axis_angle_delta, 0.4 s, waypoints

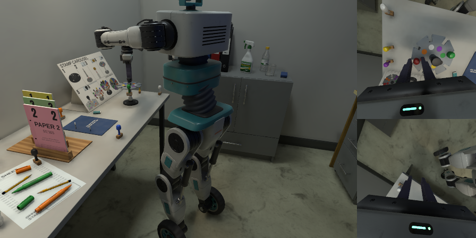R 360 -218 893, 0 0 -100, -84 55 0, 32. L 534 15 893, 0 0 -100, -74 67 0, 32. Base. Camera -627 837 1313, 60 -67 -44, -74 -68 2

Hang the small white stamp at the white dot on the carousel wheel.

right position: 6.6 2.0 1.3; rotation: 0.37 -0.48 0.80 1.2; gripper: 3.8
left position: -0.4 1.2 6.3; rotation: 0.01 -0.04 1.00 2.0; gripper: 3.8
base: 0.0 0.0 0.0
